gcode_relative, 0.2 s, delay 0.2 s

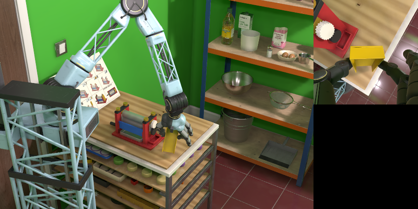R 353 -419 127, 37 15 -92, 13 -98 -11, 56, tips 0 -40 176, 30 95 176, 0 39 178, -30 95 176. Base. Camera -1364 -823 1347, 83 23 -51, 27 -96 0

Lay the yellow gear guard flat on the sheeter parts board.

G91 G1 X-21.1 Y4.1 Z-0.5 A-1.6 B-8.7 C2.1 S40.8
